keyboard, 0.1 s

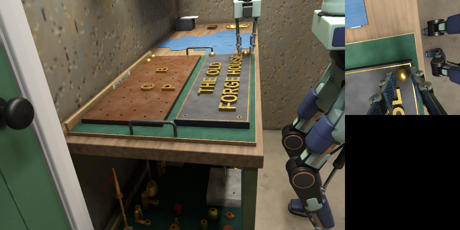R 260 299 1095, 0 100 -1, 99 0 -15, 31. Base. Camera 1202, -4 46 89, 100 9 0

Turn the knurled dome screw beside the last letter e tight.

> q8
